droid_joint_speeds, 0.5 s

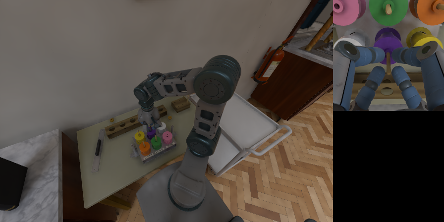R joints 54 -83 -2 129 0 52 -14, 404 6 153, 2 1 -100, 72 69 2, 22, tips 0 -21 157, 20 0 157, 0 20 157, -21 0 157. Torso joints 583. Base. Camera 8 125 752, 57 -32 -76, -49 -87 0

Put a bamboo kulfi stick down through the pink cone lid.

[0.03, 0.10, -0.17, -0.20, -0.01, 0.37, -0.12, 0.86, 0.000, 0.000, 0.000, 0.000, 0.000, 0.000, 0.000, 0.000, 0.000, 0.000, 0.000, 0.000, 0.000, 0.000, 0.000, 0.000]
